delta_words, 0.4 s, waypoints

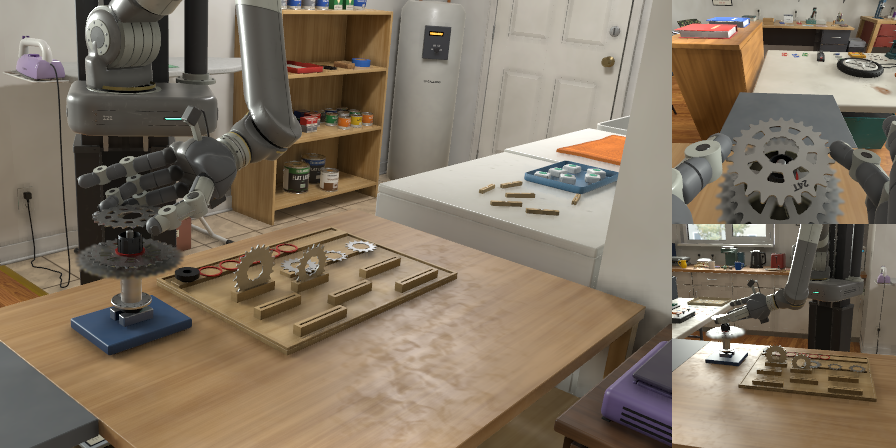R -265 347 1006, -63 33 -70, -74 2 67, 96, tips 0 -63 176, 30 101 174, 0 56 178, -30 94 177. Base. Camera 529, 2 32 95, 100 -7 0

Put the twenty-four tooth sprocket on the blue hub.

R left 1 down 21 tipnear 1 ccw 2 tipleft 2 close 15t500510500i500500500m500484499 B500500500
